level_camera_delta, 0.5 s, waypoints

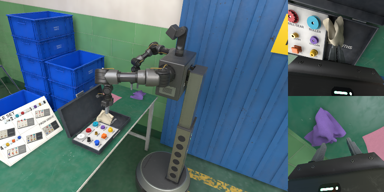R -25 942 1799, 0 100 0, -78 0 -62, 66. L -232 928 1308, -4 100 -8, 41 9 91, 2. Base. Camera 1845, 4 50 87, 100 -8 0

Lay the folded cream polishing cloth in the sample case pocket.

R500500501500500500500 L524546552474500512498 B500500500
